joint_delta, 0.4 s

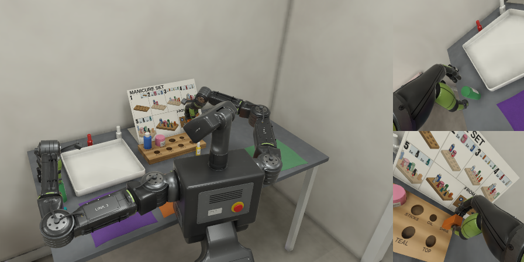R joints 102 24 -93 69 78 -66 39, 649 -103 126, -2 1 -100, 99 17 -2, 20, tips 15 26 124, 24 61 125, 6 62 125, -10 43 56, -22 42 51. L joints 95 110 -74 109 86 -74 15, 332 559 136, 0 0 -100, -96 -27 0, 56, tips 15 -11 125, 23 -82 126, 6 -82 126, -10 -41 66, -21 -39 60. Torso joints 275. Base. Camera -775 376 967, 81 -29 -51, -31 -95 5

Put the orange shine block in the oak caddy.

R491501490489497518495485t502515496i499491497m500495498r500500500l500500500 L500500500500500500500499t500500500i500500500m500500500r500500500l500500500
